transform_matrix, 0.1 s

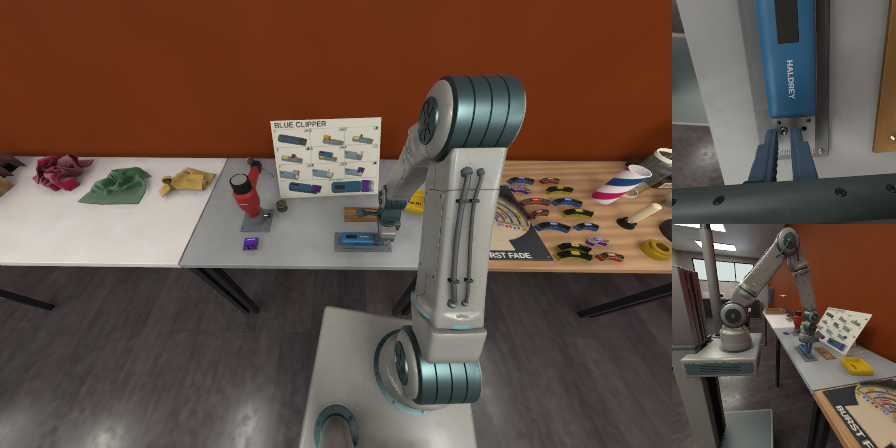R 453 71 40, 1 0 -100, 99 15 1, 12. Base. Camera -4 162 731, 58 9 -81, 16 -99 0
matrix: -0.151 0.988 0.007 0.453 0.989 0.151 -0.001 0.071 -0.002 0.007 -1.000 0.040; gripper: 0.012
base: 0.000 0.000 0.000

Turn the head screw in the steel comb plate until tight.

matrix: -0.652 0.758 0.003 0.456 0.758 0.652 0.001 0.072 -0.001 0.002 -1.000 0.040
base: 0.000 0.000 -0.001
